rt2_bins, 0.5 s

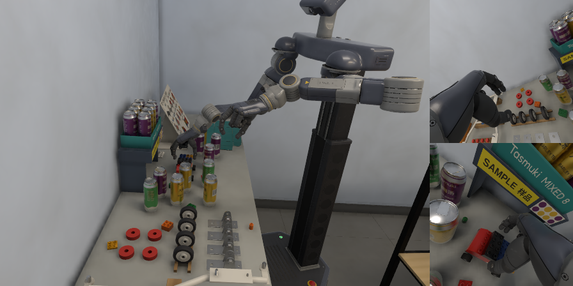R 574 -92 927, -1 3 -100, 96 -28 -2, 74, tips 15 2 124, 24 91 125, 7 91 125, -10 41 62, -22 38 57. L 492 269 1194, 37 0 -93, -93 0 -37, 41, tips 15 -19 124, 24 -75 126, 7 -75 126, -10 -40 66, -21 -39 60. Base. Camera 804 1122 1568, -27 -87 -42, -96 26 6

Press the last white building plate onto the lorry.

0 128 128 136 128 128 128 60 128 128 128 128 128 128 128 128 128 128 128 130 128 129 129 128 128 128 128 128 128 144 128 128 128 128 128 128 128 128 128 128 128 128 128 128 128 128 128 128
